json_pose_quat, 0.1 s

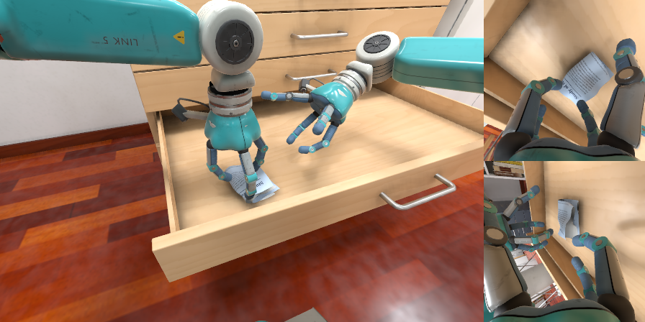R 457 -249 373, -12 80 -59, -63 -52 -57, 114, tips 0 -102 102, 24 0 123, 0 25 123, -101 0 104. L 430 -114 347, 0 -3 -100, 99 10 0, 126, tips 0 86 115, 13 0 123, 0 -53 123, -38 0 123. Camera 164 -29 606, 72 -27 -64, -34 -94 0
{"right": {"position": [0.457, -0.249, 0.373], "rotation": [0.404, -0.848, 0.275, 0.204], "gripper": 0.114, "thumb": [0.000, -0.102, 0.102], "index": [0.024, 0.000, 0.123], "middle": [0.000, 0.025, 0.123], "ring": [-0.101, 0.000, 0.104]}, "left": {"position": [0.430, -0.114, 0.347], "rotation": [0.009, 0.669, 0.743, -0.011], "gripper": 0.126, "thumb": [0.000, 0.086, 0.115], "index": [0.013, 0.000, 0.123], "middle": [0.000, -0.053, 0.123], "ring": [-0.038, 0.000, 0.123]}}

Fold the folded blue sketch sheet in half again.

{"right": {"thumb": [0.000, -0.103, 0.102], "index": [0.025, 0.000, 0.123], "ring": [-0.101, 0.000, 0.103]}, "left": {"position": [0.429, -0.114, 0.337], "rotation": [0.008, 0.669, 0.743, -0.014], "thumb": [0.000, 0.093, 0.110], "middle": [0.000, -0.053, 0.124]}}
